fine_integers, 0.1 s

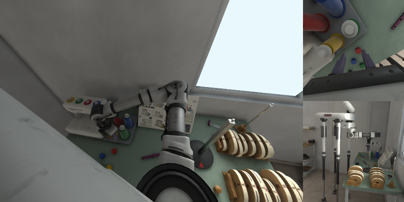R 376 385 888, 1 0 -100, -11 -99 0, 48. Base. Head 29 46. Camera 241 39 1479, 61 33 -72, 48 -88 0
37562,38482,88803,-31326,1703,-120,4763,0,0,0,4990,7983

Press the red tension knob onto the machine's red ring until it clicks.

34582,37799,84801,-31392,-489,-796,4763,-3,-12,0,4985,7983
